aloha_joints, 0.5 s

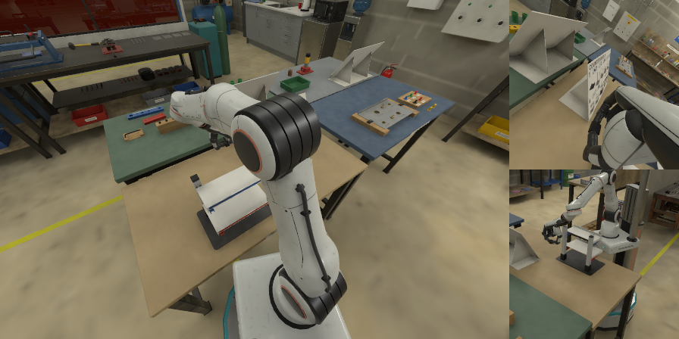R joints -27 21 93 -64 83 86, 645 144 208, 6 2 -100, 41 -91 1, 8, tips 25 47 154, 25 88 156, 9 64 90, -14 60 80, -31 60 72. Torso joints 493. Base. Head -11 49. Camera 18 142 756, 64 -13 -76, -20 -98 0
[-0.469, 0.368, 1.623, -1.119, 1.443, 1.496, 0.06, 0.025, 0.047, 0.154, 0.025, 0.088, 0.156, 0.009, 0.064, 0.090, -0.014, 0.060, 0.080, -0.031, 0.060, 0.072, 0.493, 0.000, 0.000, 0.000, -0.198, 0.860]

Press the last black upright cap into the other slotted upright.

[-0.464, 0.033, 1.886, -1.141, 1.503, 1.462, 0.00, 0.026, 0.056, 0.151, 0.027, 0.079, 0.152, 0.009, 0.064, 0.090, -0.014, 0.060, 0.079, -0.031, 0.060, 0.072, 0.493, 0.000, 0.000, 0.000, -0.198, 0.860]
